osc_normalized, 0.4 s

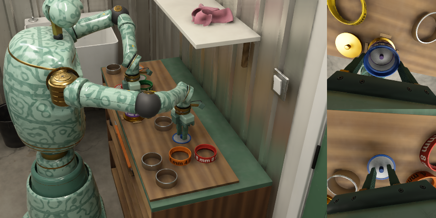R 545 -223 31, 0 -1 -100, 27 -96 1, 31. L 384 2 91, -1 0 -100, 2 -100 0, 88. Base. Camera 76 -1545 1076, 23 80 -55, 96 -28 0

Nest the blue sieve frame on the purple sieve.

[-0.003, 0.002, -0.002, 0.000, 0.000, 0.000, 1.00, 0.003, -0.001, -0.001, 0.007, -0.001, -0.001, -0.98, 0.000, 0.000, 0.000]
